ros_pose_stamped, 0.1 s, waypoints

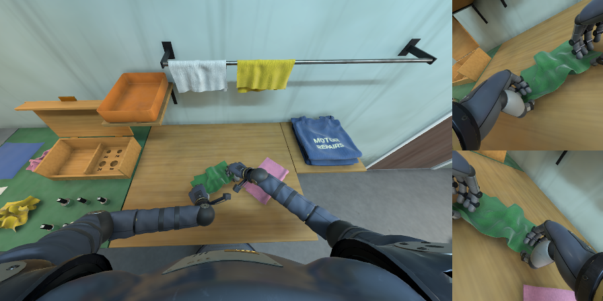R 472 -48 816, 5 18 -98, 82 56 14, 18, tips 16 34 122, 21 65 124, 4 68 124, -13 68 121, -28 70 110. L 383 90 816, 18 -5 -98, -88 -45 -14, 18, tips 16 -35 122, 21 -66 124, 4 -69 124, -12 -68 122, -28 -70 109. Base. Head -3 54. Camera 124 -3 1553, 58 -3 -81, -5 -100 0
right_pose: {position: {x: 0.4715, y: -0.0480, z: 0.8158}, orientation: {x: -0.463, y: -0.882, z: -0.089, w: 0.021}}
right_gripper: {position: 0.0184}
right_thumb: {thumb_x: 0.0161, thumb_y: 0.0335, thumb_z: 0.1218}
right_index: {index_x: 0.0210, index_y: 0.0655, index_z: 0.1240}
right_middle: {middle_x: 0.0039, middle_y: 0.0683, middle_z: 0.1242}
right_ring: {ring_x: -0.0125, ring_y: 0.0685, ring_z: 0.1215}
right_little: {little_x: -0.0281, little_y: 0.0701, little_z: 0.1095}
left_pose: {position: {x: 0.3832, y: 0.0903, z: 0.8155}, orientation: {x: -0.847, y: 0.524, z: -0.087, w: 0.026}}
left_gripper: {position: 0.0177}
left_thumb: {thumb_x: 0.0160, thumb_y: -0.0348, thumb_z: 0.1219}
left_index: {index_x: 0.0205, index_y: -0.0660, index_z: 0.1243}
left_middle: {middle_x: 0.0042, middle_y: -0.0689, middle_z: 0.1243}
left_ring: {ring_x: -0.0121, ring_y: -0.0682, ring_z: 0.1219}
left_little: {little_x: -0.0278, little_y: -0.0704, little_z: 0.1089}
base: {forward: 0.0000, left: 0.0000, turn_left: 0.000}
head: {pan: -0.049, tilt: 0.951}

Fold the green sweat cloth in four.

right_pose: {position: {x: 0.4714, y: -0.0479, z: 0.8160}, orientation: {x: -0.463, y: -0.881, z: -0.090, w: 0.021}}
right_gripper: {position: 0.0141}
right_thumb: {thumb_x: 0.0160, thumb_y: 0.0352, thumb_z: 0.1221}
right_index: {index_x: 0.0210, index_y: 0.0636, index_z: 0.1235}
right_middle: {middle_x: 0.0039, middle_y: 0.0659, middle_z: 0.1244}
right_ring: {ring_x: -0.0125, ring_y: 0.0640, ring_z: 0.1215}
right_little: {little_x: -0.0270, little_y: 0.0658, little_z: 0.1095}
left_pose: {position: {x: 0.3841, y: 0.0908, z: 0.8165}, orientation: {x: -0.846, y: 0.525, z: -0.092, w: 0.033}}
left_gripper: {position: 0.0102}
left_thumb: {thumb_x: 0.0159, thumb_y: -0.0404, thumb_z: 0.1201}
left_index: {index_x: 0.0205, index_y: -0.0621, index_z: 0.1235}
left_middle: {middle_x: 0.0042, middle_y: -0.0655, middle_z: 0.1234}
left_ring: {ring_x: -0.0121, ring_y: -0.0648, ring_z: 0.1219}
left_little: {little_x: -0.0277, little_y: -0.0667, little_z: 0.1089}
base: {forward: 0.0003, left: 0.0000, turn_left: 0.000}
head: {pan: -0.048, tilt: 0.951}
